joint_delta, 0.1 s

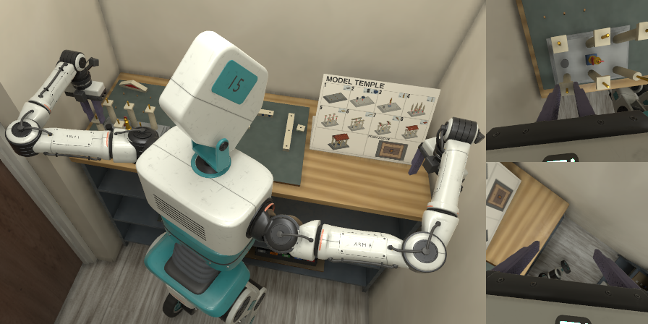R joints 124 70 -99 84 -86 111 -127, 442 -492 1119, 7 -6 -100, -64 -76 0, 128. L joints 76 133 -70 111 102 -96 4, 131 599 1013, 0 0 -100, 41 -91 0, 30. Torso joints 360. Base. Camera -369 -391 2030, 51 34 -79, 57 -82 2

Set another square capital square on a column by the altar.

L501501490503496508500489 B500500500
